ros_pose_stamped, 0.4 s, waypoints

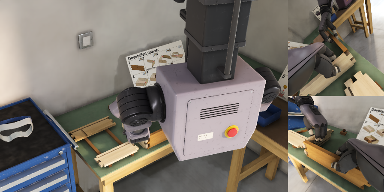R 553 -93 57, -12 42 -90, 88 47 10, 7, tips 16 36 124, 22 60 125, 5 57 126, -11 55 121, -29 52 109. L 560 55 58, 1 -2 -100, -21 98 -2, 6, tips 15 -35 124, 21 -57 125, 5 -55 125, -11 -53 122, -29 -53 110. Base. Camera -873 471 1281, 80 -24 -55, -29 -96 1
right_pose: {position: {x: 0.5527, y: -0.0932, z: 0.0567}, orientation: {x: -0.490, y: -0.843, z: -0.155, w: 0.161}}
right_gripper: {position: 0.0075}
right_thumb: {thumb_x: 0.0157, thumb_y: 0.0363, thumb_z: 0.1241}
right_index: {index_x: 0.0216, index_y: 0.0601, index_z: 0.1254}
right_middle: {middle_x: 0.0050, middle_y: 0.0574, middle_z: 0.1260}
right_ring: {ring_x: -0.0115, ring_y: 0.0548, ring_z: 0.1212}
right_little: {little_x: -0.0292, little_y: 0.0525, little_z: 0.1089}
left_pose: {position: {x: 0.5600, y: 0.0551, z: 0.0584}, orientation: {x: -0.106, y: 0.994, z: -0.012, w: 0.001}}
left_gripper: {position: 0.0056}
left_thumb: {thumb_x: 0.0150, thumb_y: -0.0354, thumb_z: 0.1237}
left_index: {index_x: 0.0213, index_y: -0.0565, index_z: 0.1252}
left_middle: {middle_x: 0.0050, middle_y: -0.0554, middle_z: 0.1251}
left_ring: {ring_x: -0.0113, ring_y: -0.0533, ring_z: 0.1218}
left_little: {little_x: -0.0293, little_y: -0.0528, little_z: 0.1097}
base: {forward: 0.0000, left: 0.0000, turn_left: 0.000}

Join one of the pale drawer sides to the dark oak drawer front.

right_pose: {position: {x: 0.5517, y: -0.0876, z: 0.0570}, orientation: {x: -0.490, y: -0.842, z: -0.154, w: 0.163}}
right_gripper: {position: 0.0000}
right_thumb: {thumb_x: 0.0199, thumb_y: 0.0754, thumb_z: 0.1030}
right_index: {index_x: 0.0196, index_y: 0.0380, index_z: 0.1156}
right_middle: {middle_x: 0.0050, middle_y: 0.0430, middle_z: 0.1190}
right_ring: {ring_x: -0.0115, ring_y: 0.0490, ring_z: 0.1185}
right_little: {little_x: -0.0297, little_y: 0.0516, little_z: 0.1085}
left_pose: {position: {x: 0.5581, y: 0.0545, z: 0.0584}, orientation: {x: -0.106, y: 0.994, z: -0.012, w: 0.002}}
left_gripper: {position: 0.0000}
left_thumb: {thumb_x: 0.0191, thumb_y: -0.0715, thumb_z: 0.1048}
left_index: {index_x: 0.0193, index_y: -0.0317, index_z: 0.1124}
left_middle: {middle_x: 0.0050, middle_y: -0.0448, middle_z: 0.1199}
left_ring: {ring_x: -0.0103, ring_y: -0.0461, ring_z: 0.1186}
left_little: {little_x: -0.0295, little_y: -0.0526, little_z: 0.1097}
base: {forward: 0.0000, left: 0.0002, turn_left: 0.000}
